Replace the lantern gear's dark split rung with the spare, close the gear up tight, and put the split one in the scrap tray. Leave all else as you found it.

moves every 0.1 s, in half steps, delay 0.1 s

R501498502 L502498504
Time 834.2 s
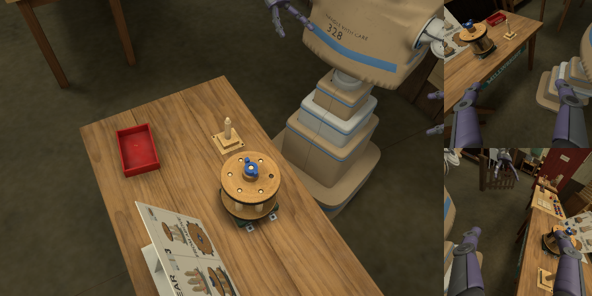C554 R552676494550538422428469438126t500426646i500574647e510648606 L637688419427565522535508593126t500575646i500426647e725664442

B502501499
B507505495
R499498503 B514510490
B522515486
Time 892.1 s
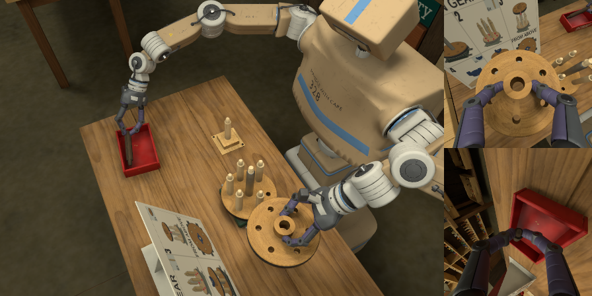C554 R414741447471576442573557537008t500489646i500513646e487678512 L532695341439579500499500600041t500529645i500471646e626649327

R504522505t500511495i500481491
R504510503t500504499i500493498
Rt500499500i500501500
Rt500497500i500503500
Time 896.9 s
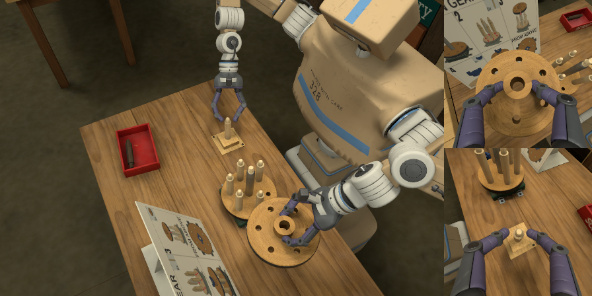C554 R499727450498577436400500503029t500477646i500523647e500657548 L532695341439579500499500600041t500529645i500471646e626649327

Rt500505500i500495500
hold
Rt500505500i500495500
Rt500505500i500495500
Rt500505500i500495500
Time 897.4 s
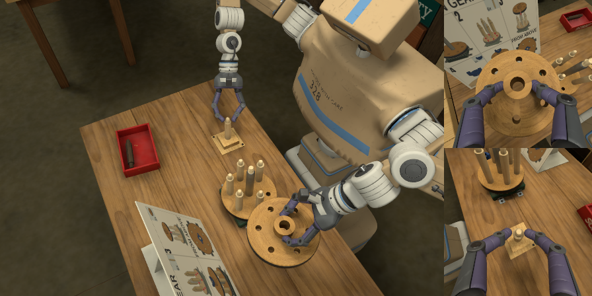C554 R499727450498577436400500503020t500482646i500518647e500657549 L532695341439579500499500600041t500529645i500471646e626649327

Rt500505500i500495500
Rt500505500i500495500
Rt500501499i500497499
Rt500504497i500492496
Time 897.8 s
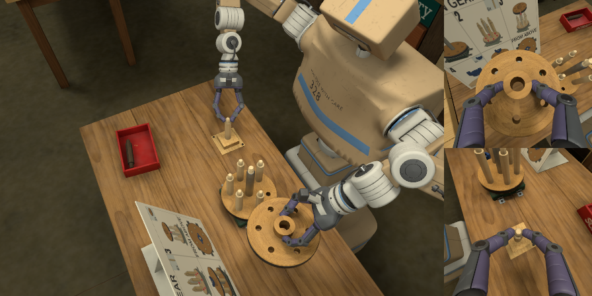C554 R499727450498577436400500503011t500487647i500514648e500657549 L532695341439579500499500600041t500529645i500471646e626649327

Rt500508496i500486494
Rt500510496i500486494
hold
hold
R503486501
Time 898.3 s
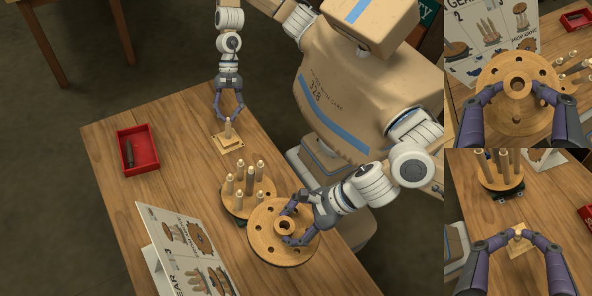C554 R499727450498577436400500503009t500487645i500513646e500657549 L532695341439579500499500600041t500529645i500471646e626649327

R503472501
R504456503
R504444500
R516432488501504502500
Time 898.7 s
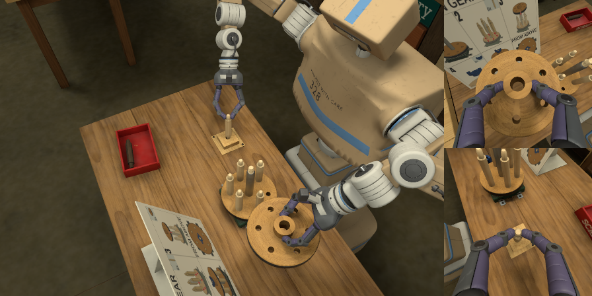C554 R499723450498577436400500503009t500487645i500513646e502655549 L532695341439579500499500600041t500529645i500471646e626649327

R535428470500508500500
R558446450500510500500
R575464435500508500500e513428412
R585476426500508500500e521424395
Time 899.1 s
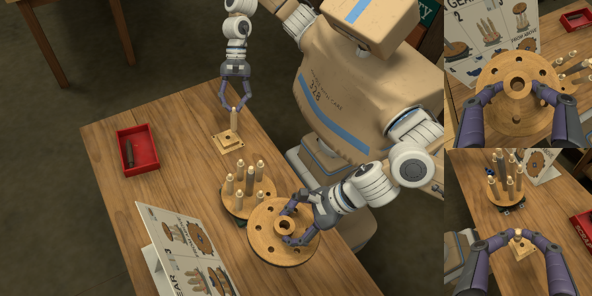C554 R506710444495577436400500508009t500487645i500513646e505645544 L532695341439579500499500600041t500529645i500471646e626649327

R586478426500508500500e531430388
R586478426500508500500e541438387
R580478426497508499500e553448393
R573480421497510499500e557460393
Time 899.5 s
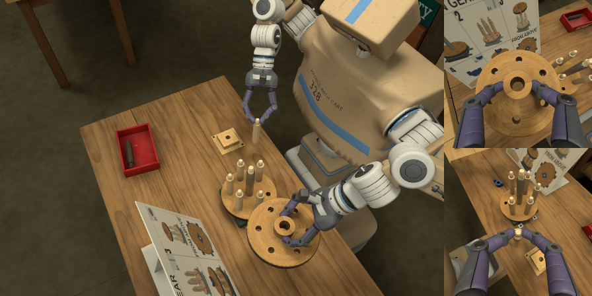C554 R523705428491577437401499514009t500487645i500513646e512629520 L532695341439579500499500600041t500529645i500471646e626649327

R563484414499510498500e556476394
R548488406499508498500e550492396
R530492399498508501500
R496496400496508502500
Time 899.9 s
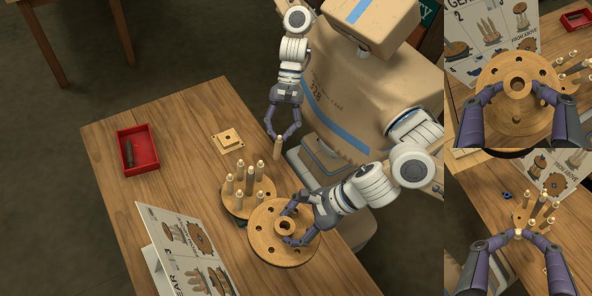C554 R536703409487577438402500521009t500487645i500513646e525623498 L532695341439579500499500600041t500529645i500471646e626649327

R465502413496508500500
R454526440497506499500
R461550474
R477550493
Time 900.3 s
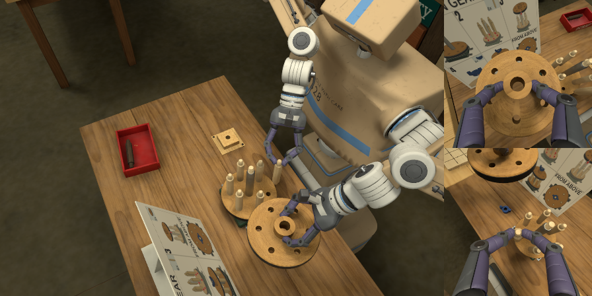C554 R533705391484577439403500526009t500487645i500513646e527628483 L532695341439579500499500600041t500529645i500471646e626649327

R492536502
R500516504
R500504504
hold
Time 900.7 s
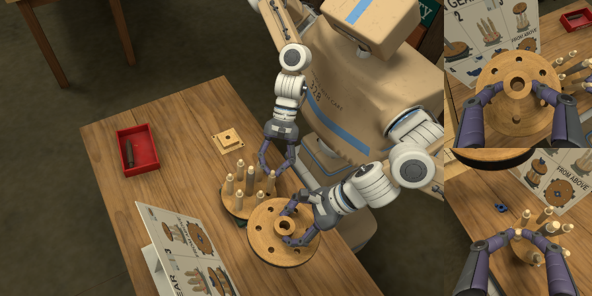C554 R530713390484577438403500526009t500487645i500513646e524632479 L532695341439579500499500600041t500529645i500471646e626649327

hold
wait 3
R500496504
hold
hold
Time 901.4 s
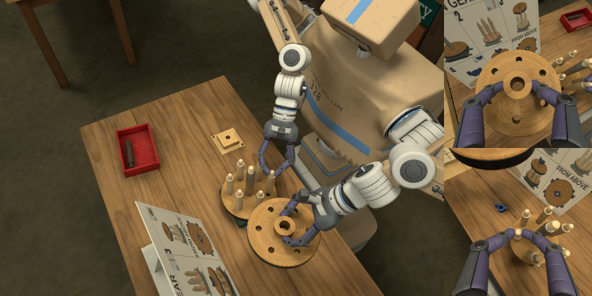C554 R530713390483577438403500526009t500487645i500513646e524632479 L532695341439579500499500600041t500529645i500471646e626649327

R499498503
hold
hold
R502502504
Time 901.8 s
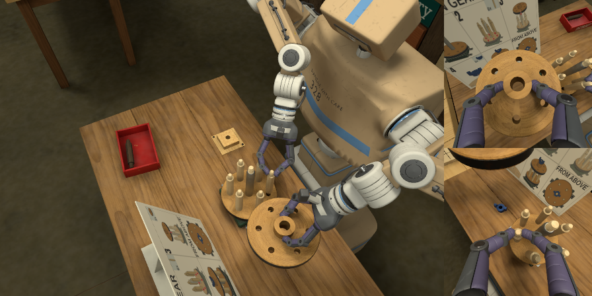C554 R529713390483577438403500526009t500487645i500513646e524632479 L532695341439579500499500600041t500529645i500471646e626649327

R502508504
R501512502
R499514503
R502510504
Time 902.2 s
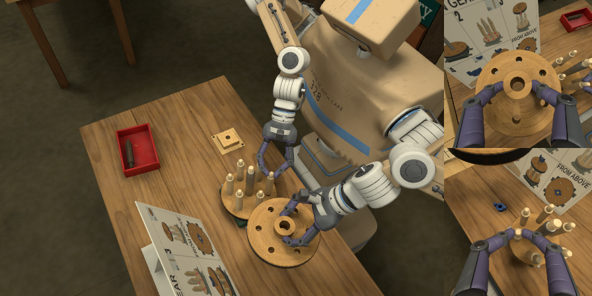C554 R529716390483577438403500526009t500487645i500513646e524633478 L532695341439579500499500600041t500529645i500471646e626649327

R502508504
hold
hold
hold
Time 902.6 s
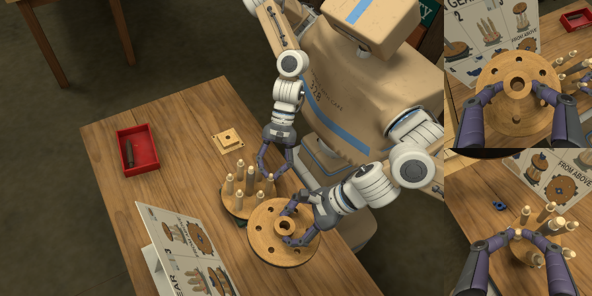C554 R529717390483577438403500526009t500487645i500513646e523634477 L532695341439579500499500600041t500529645i500471646e626649327

R502502504
R502508504
R502512504
R501510502t500507498i500490496
Rt500502499i500496499e506502495
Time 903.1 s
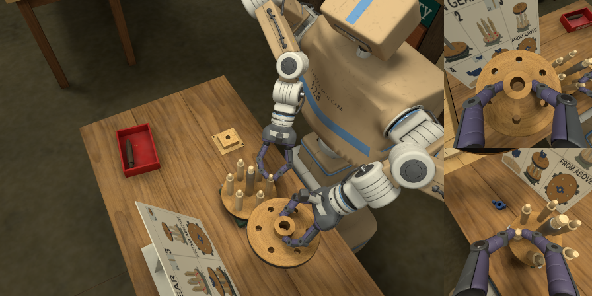C554 R529719390483577438403500526009t500487645i500513646e523635476 L532695341439579500499500600041t500529645i500471646e626649327

R500500504t500499500i500501500
Rt500497500i500503500
Rt500495500i500505500
R501496502t500492500i500508500
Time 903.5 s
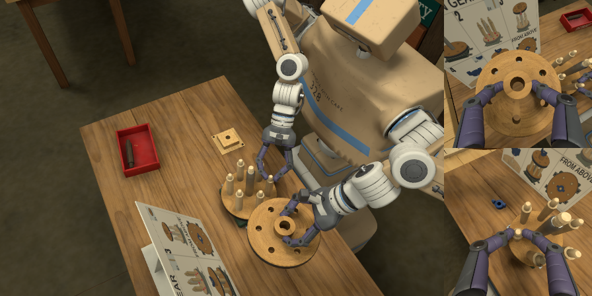C554 R529720390483577438403500526013t500485646i500514646e523635476 L532695341439579500499500600041t500529645i500471646e626649327

Rt500494500i500506500
hold
hold
hold
